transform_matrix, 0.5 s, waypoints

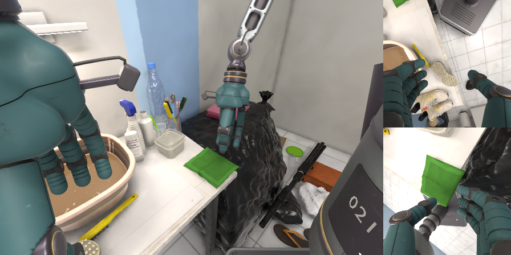R 318 -424 73, 12 37 -92, -32 -86 -39, 61, tips 0 -46 232, 37 43 235, 0 44 235, -37 44 235. L 600 1 287, 0 0 -100, -45 89 0, 126, tips 0 78 232, 37 -76 235, 0 -76 235, -37 -76 235. Camera 425 146 519, 4 -84 -54, -100 -2 -4
right matrix: 0.938 -0.324 0.124 0.318 -0.347 -0.862 0.369 -0.424 -0.013 -0.389 -0.921 0.073; gripper: 0.061; thumb: 0.000 -0.046 0.232; index: 0.037 0.043 0.235; middle: 0.000 0.044 0.235; ring: -0.037 0.044 0.235
left matrix: -0.895 -0.447 -0.001 0.600 -0.447 0.895 0.002 0.001 0.000 0.002 -1.000 0.287; gripper: 0.126; thumb: 0.000 0.078 0.232; index: 0.037 -0.076 0.235; middle: 0.000 -0.076 0.235; ring: -0.037 -0.076 0.235

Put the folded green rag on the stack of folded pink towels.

right matrix: 0.725 -0.479 0.496 0.310 -0.689 -0.500 0.525 -0.431 -0.003 -0.722 -0.692 0.062; middle: 0.000 0.045 0.235; ring: -0.037 0.043 0.235
left matrix: -0.895 -0.447 0.001 0.600 -0.447 0.895 0.003 0.001 -0.002 0.002 -1.000 0.287; gripper: 0.127; thumb: 0.000 0.079 0.232
